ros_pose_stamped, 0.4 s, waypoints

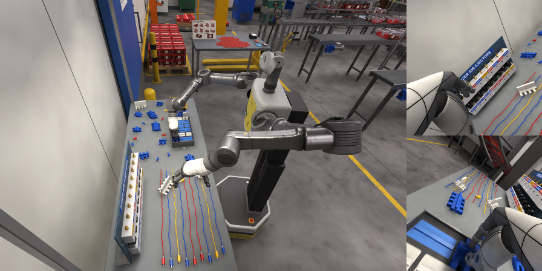R 591 -48 79, 0 2 -100, -19 98 2, 2, tips 16 36 134, 19 61 136, 7 48 68, -12 47 60. L 405 540 403, 0 0 -100, -100 0 0, 104, tips 9 10 133, 25 -112 135, 6 -113 135, -11 -113 131. Base. Camera 364 990 1066, 2 -74 -68, -100 -8 5
right_pose: {position: {x: 0.5906, y: -0.0480, z: 0.0794}, orientation: {x: -0.096, y: 0.995, z: 0.009, w: 0.000}}
right_gripper: {position: 0.0024}
right_thumb: {thumb_x: 0.0162, thumb_y: 0.0363, thumb_z: 0.1337}
right_index: {index_x: 0.0188, index_y: 0.0613, index_z: 0.1356}
right_middle: {middle_x: 0.0070, middle_y: 0.0484, middle_z: 0.0679}
right_ring: {ring_x: -0.0116, ring_y: 0.0470, ring_z: 0.0600}
left_pose: {position: {x: 0.4047, y: 0.5396, z: 0.4031}, orientation: {x: 0.707, y: -0.707, z: 0.002, w: 0.001}}
left_gripper: {position: 0.1037}
left_thumb: {thumb_x: 0.0088, thumb_y: 0.0100, thumb_z: 0.1331}
left_index: {index_x: 0.0249, index_y: -0.1124, index_z: 0.1349}
left_middle: {middle_x: 0.0065, middle_y: -0.1126, middle_z: 0.1353}
left_ring: {ring_x: -0.0113, ring_y: -0.1132, ring_z: 0.1313}
base: {forward: 0.0000, left: 0.0000, turn_left: 0.000}

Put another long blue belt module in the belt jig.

right_pose: {position: {x: 0.5825, y: -0.0387, z: 0.1050}, orientation: {x: -0.051, y: 0.999, z: 0.009, w: 0.000}}
right_gripper: {position: 0.0170}
right_thumb: {thumb_x: 0.0148, thumb_y: 0.0274, thumb_z: 0.1337}
right_index: {index_x: 0.0168, index_y: 0.0733, index_z: 0.1356}
right_middle: {middle_x: 0.0070, middle_y: 0.0478, middle_z: 0.0781}
right_ring: {ring_x: -0.0113, ring_y: 0.0438, ring_z: 0.0705}
